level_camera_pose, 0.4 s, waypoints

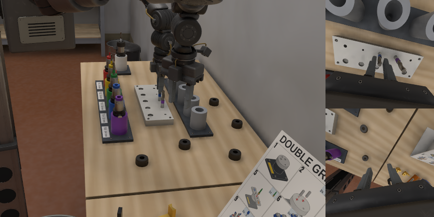R 75 477 939, 0 100 0, 80 0 -61, 43. L 25 654 1396, 0 100 0, 21 0 -98, 20. Base. Camera 738, 3 47 88, 100 -6 0
R519619485500600500580500439043 L506664599500600500521500402020 B500500500

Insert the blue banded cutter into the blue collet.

L506662599500600500521500402000
